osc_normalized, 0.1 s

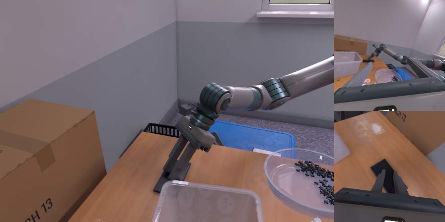R 943 -218 26, 57 1 -82, 2 -100 1, 30. L 628 235 291, 18 -98 -7, -89 -20 40, 128. Camera 1175 311 545, -35 -81 -47, -91 41 -4

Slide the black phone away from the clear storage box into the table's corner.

[0.009, 0.004, -0.015, 0.000, 0.000, 0.000, 0.53, 0.000, 0.000, 0.000, 0.000, 0.000, 0.000, -1.00]
